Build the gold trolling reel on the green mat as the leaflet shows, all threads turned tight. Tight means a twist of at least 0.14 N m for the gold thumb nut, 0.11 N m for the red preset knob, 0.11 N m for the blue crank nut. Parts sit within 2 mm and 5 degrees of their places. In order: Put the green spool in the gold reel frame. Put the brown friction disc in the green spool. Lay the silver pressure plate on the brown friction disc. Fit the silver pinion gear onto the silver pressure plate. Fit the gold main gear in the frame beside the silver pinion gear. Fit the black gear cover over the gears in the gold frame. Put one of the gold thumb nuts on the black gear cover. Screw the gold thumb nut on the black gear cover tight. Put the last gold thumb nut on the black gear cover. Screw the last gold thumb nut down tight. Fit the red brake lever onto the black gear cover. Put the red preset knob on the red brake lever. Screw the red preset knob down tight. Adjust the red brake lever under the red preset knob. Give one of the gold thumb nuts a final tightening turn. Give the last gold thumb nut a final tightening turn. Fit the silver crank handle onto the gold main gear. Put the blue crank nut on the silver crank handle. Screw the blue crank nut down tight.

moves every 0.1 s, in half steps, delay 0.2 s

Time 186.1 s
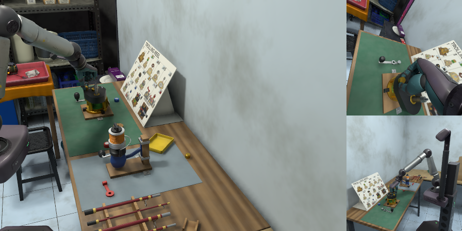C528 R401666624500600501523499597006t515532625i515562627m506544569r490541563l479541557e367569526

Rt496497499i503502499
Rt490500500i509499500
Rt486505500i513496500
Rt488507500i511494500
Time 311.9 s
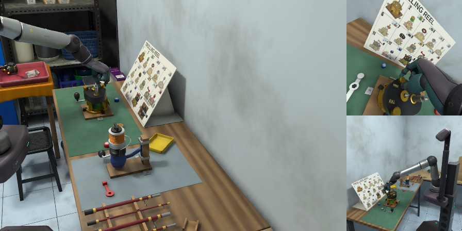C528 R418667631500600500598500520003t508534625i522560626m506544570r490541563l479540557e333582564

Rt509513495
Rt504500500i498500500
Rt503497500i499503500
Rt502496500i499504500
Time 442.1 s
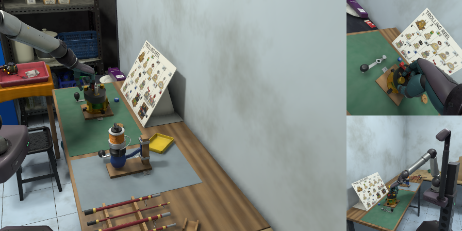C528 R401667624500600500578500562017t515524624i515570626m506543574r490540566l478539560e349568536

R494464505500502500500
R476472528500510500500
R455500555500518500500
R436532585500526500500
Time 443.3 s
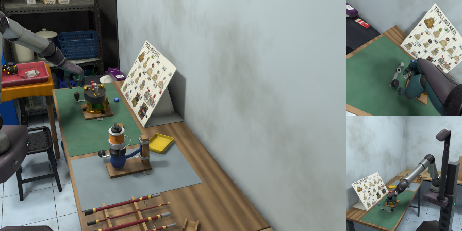C528 R383678649500600499592500538024t515519624i516574626m506543574r490540566l478539560e341580562

hold
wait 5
R499516497502502501500
R497534495
R497548495502502501500
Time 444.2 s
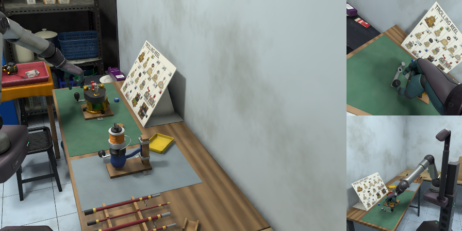C528 R382679649500600499593500538024t515519624i516574626m506543574r490540566l478539560e341580562

R497546497t500506500i500494500
R499538497
R499528497i500493500
R501516498t500505500i500493500
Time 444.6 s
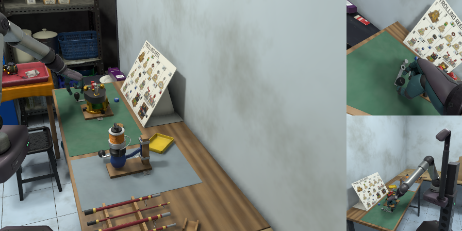C528 R382687649500600500593500537018t515523624i516570626m506543574r490540566l478539560e340583566

Ri500493500
Rt500504500i500493499
Rt500504499i500494498
R499498497t500511497i501489496m500500497r500501498l501500498
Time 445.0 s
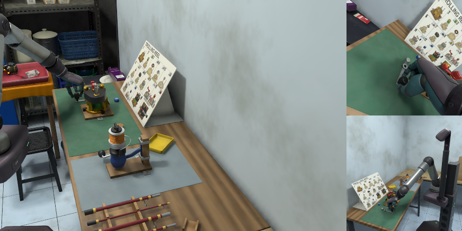C528 R382689649500600500593500537013t515526625i515564626m506543574r490540566l478539560e340584567

Rt501517495i502483494r500500497
Rt501518495m500500497l501500497
Ri503483494m500500497r500500497
Rm500500497r500500497l501500497
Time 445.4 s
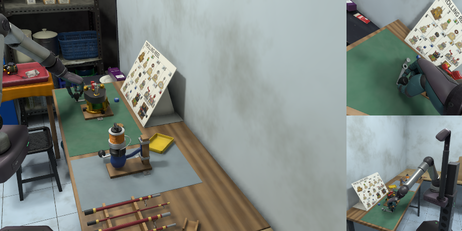C528 R382689648500600500593500537011t515527624i515563625m506544572r490540563l479539558e340584567

Rm500500497r500500497
Rm500500497r500500497l500500498
R501494498m500500497r500500497l500500498
R501478498
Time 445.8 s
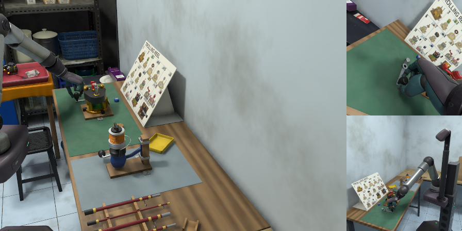C528 R382689648500600500593500537011t515527624i516563625m506544568r490540560l479539555e340584567

R501456496m500500497r500501498l500501498
R504430493500496500500
R509414486500488500500
R519406474500474500500t502518495m500501498r499501499l500501499
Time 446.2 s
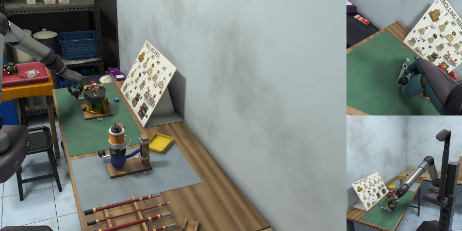C528 R382683648500600500593500538011t515527624i516563625m506544565r491541557l479540552e340581563

R524408464500460500500
R534416452500450500500
R539424443500446500500r500502499l500501499
R545432437500446500500
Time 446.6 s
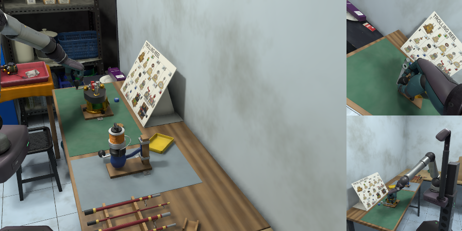C528 R386667643500600500583500556011t515527624i516563625m506545563r490541557l478541551e345573549

R548436435500446500500
R550440434500448500500
R551440432501448498500
R551440432501446498500
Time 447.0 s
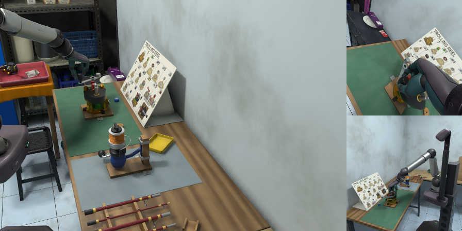C528 R395656632499600500560501580011t515528624i516563625m506545563r490543556l478542551e352567532

R549440430501446498500
R549440431500446500500
R549438431500446500500
R550438434500444500500
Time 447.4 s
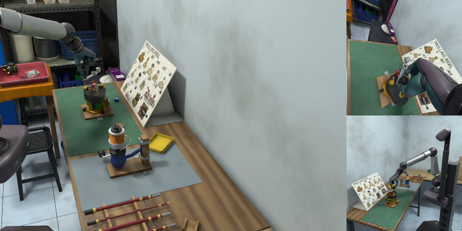C528 R404645620500600500532500595011t515528624i516563625m506545563r490543556l478542551e353566521

R549438431502444501500
R549442431502446501500
R549450430500446500500
R549480431500446500500
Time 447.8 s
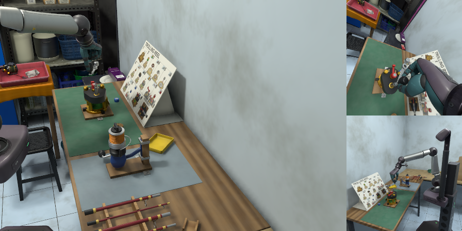C528 R412634608500600501499499600011t515528624i516563625m506545563r490543556l478542551e356566517

R547514437500448500500
R533552456500460500500
R517572474498474499500
R503572490498486499500
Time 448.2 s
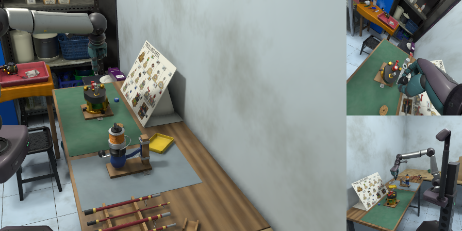C528 R421635597500600501468499595011t515528624i516563625m506545563r490543556l478542551e365568517

R497558495
R499534497
hold
hold
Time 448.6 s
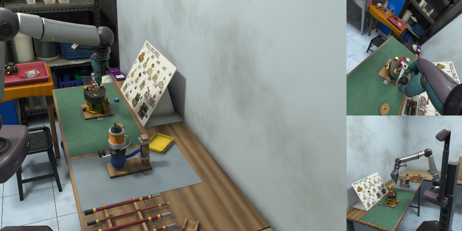C528 R421646596500600500462500593011t515528624i516563625m506545563r490543556l478542551e370569518

hold
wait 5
R497502497505502504500
R497504495511502506500
R500508494515502507500
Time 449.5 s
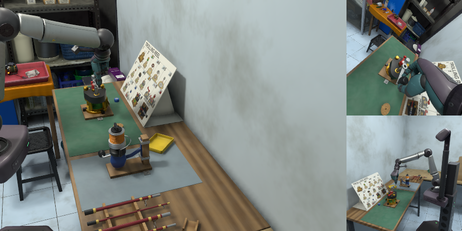C528 R422646596500600501463499593011t515528624i516563625m506545563r490543556l478542551e370570518

R500508494515502507500
R499510496515502507500
R497510495515502507500
R498514493
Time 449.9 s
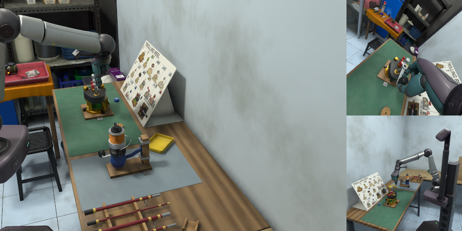C528 R422648596496599509464490593011t515528624i516563625m506545563r490543556l478542551e371570516

R500516492
hold
R499504497
R499500497
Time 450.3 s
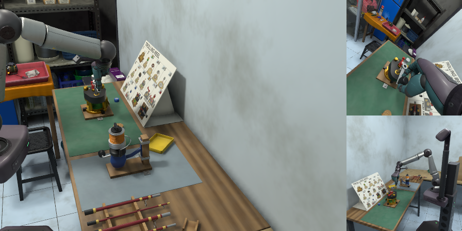C528 R422651595494599514465485592011t515528624i516563625m506545563r490543556l478542551e373570515

hold
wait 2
Rt503518495i502484495
hold
hold
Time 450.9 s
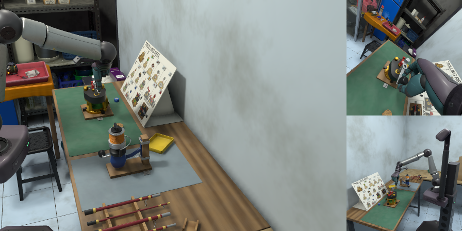C528 R422651595494599513465485592011t515528624i515563625m506545563r490543556l478542551e373570515

hold
R499500497
R499504497
R499508497
R499508497
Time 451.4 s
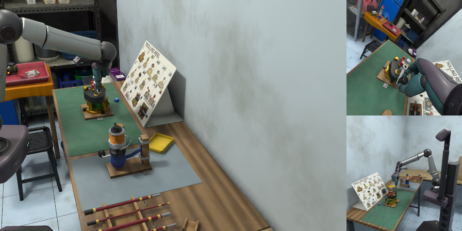C528 R422652595494599513465485592011t516528624i515564626m506545563r490543556l478542551e373570515

R498504499
hold
R497500501
R497498501
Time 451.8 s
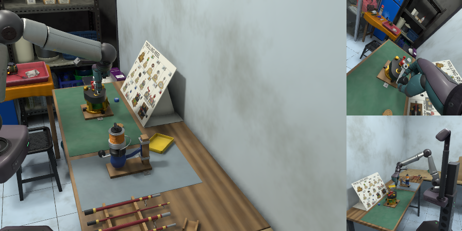C528 R422653595494599514465485592011t516528624i515563626m506545563r490543556l478542551e374571515

R496498501
R494498500
R496498501t501518495i503483495
R499500502
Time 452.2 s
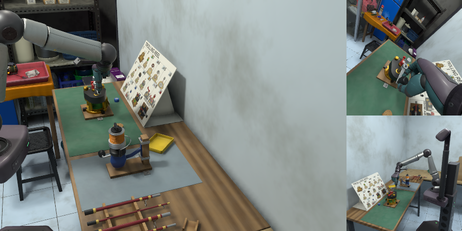C528 R422653596494599514465485592011t516528624i515563626m506545563r490543556l478542551e374571516

R498500499
R494500498
R494498498
hold
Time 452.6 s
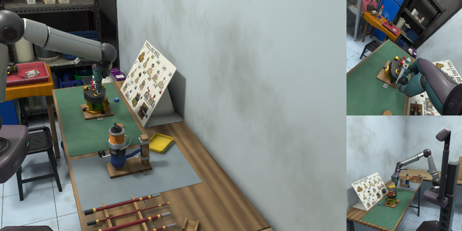C528 R422653596494599514465485592012t516527625i516563626m506545563r490543556l478542551e374571516

R500502500
R499502497
R499502497
hold
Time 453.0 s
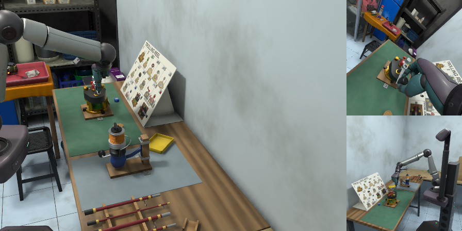C528 R421653596494599514465485592012t516527625i516562626m506545563r490543556l478542551e374571516

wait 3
Rt500518494
hold
hold
R499490497
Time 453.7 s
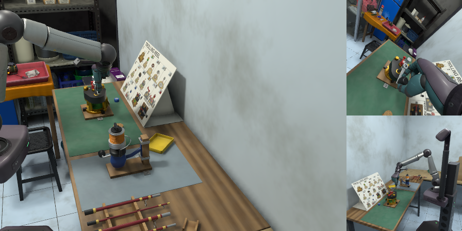C528 R421653596494599514465485592012t516527624i516562626m506545563r490543556l478542551e374571516

R499482497
hold
R499490497
hold
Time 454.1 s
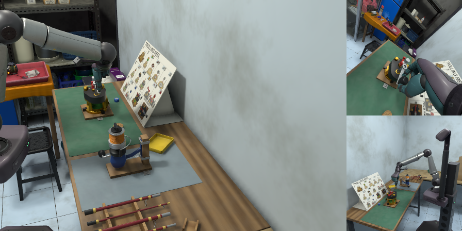C528 R421651596494599514465485592011t515528624i516563626m506545563r490543556l478542551e373570515

hold
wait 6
R497500495504502499500t503517495i502483494
R499502491506504500500
R499504491
